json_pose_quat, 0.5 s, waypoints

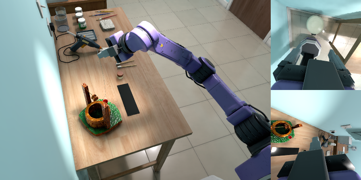R 518 -660 363, 57 -51 -64, 28 -61 74, 0. L 499 -54 192, 0 0 -100, 0 -100 0, 94. Camera 616 -86 881, -25 -57 -79, -94 33 5
{"right": {"position": [0.518, -0.660, 0.363], "rotation": [0.358, 0.871, 0.254, 0.222], "gripper": 0.000}, "left": {"position": [0.499, -0.054, 0.192], "rotation": [0.000, -1.000, 0.000, 0.000], "gripper": 0.094}}

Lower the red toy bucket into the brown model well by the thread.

{"right": {"position": [0.518, -0.660, 0.448], "rotation": [0.359, 0.870, 0.254, 0.222]}}
